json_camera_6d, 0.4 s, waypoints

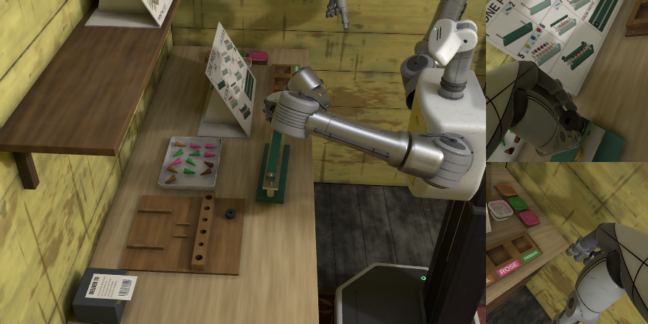R 346 -521 2067, 0 79 61, -31 -58 75, 104, tips 9 -10 133, 25 112 135, 7 113 135, -11 113 131. L 121 -135 1911, 0 80 60, 74 40 -53, 25, tips 15 -30 134, 26 -71 136, 7 -72 135, -10 -43 65. Base. Camera 1189, 0 -79 -61
{"right": {"position": [0.346, -0.521, 2.067], "rotation": [-0.952, 0.189, -0.242, -0.307, -0.583, 0.752], "gripper": 0.104, "thumb": [0.009, -0.010, 0.133], "index": [0.025, 0.112, 0.135], "middle": [0.007, 0.113, 0.135], "ring": [-0.011, 0.113, 0.131]}, "left": {"position": [0.121, -0.135, 1.911], "rotation": [0.668, -0.449, 0.593, 0.744, 0.405, -0.531], "gripper": 0.025, "thumb": [0.015, -0.030, 0.134], "index": [0.026, -0.071, 0.136], "middle": [0.007, -0.072, 0.135], "ring": [-0.010, -0.043, 0.065]}, "base": [0.000, 0.000, 0.000]}

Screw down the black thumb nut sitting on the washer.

{"right": {"position": [0.345, -0.521, 2.067], "rotation": [-0.952, 0.190, -0.242, -0.307, -0.583, 0.752], "gripper": 0.104, "thumb": [0.009, -0.010, 0.133], "index": [0.025, 0.112, 0.135], "middle": [0.007, 0.113, 0.135], "ring": [-0.011, 0.113, 0.131]}, "left": {"position": [0.120, -0.134, 1.910], "rotation": [0.996, -0.059, 0.071, 0.092, 0.602, -0.793], "gripper": 0.011, "thumb": [0.016, -0.043, 0.130], "index": [0.025, -0.063, 0.133], "middle": [0.007, -0.064, 0.133], "ring": [-0.011, -0.044, 0.061]}, "base": [0.000, 0.000, 0.001]}
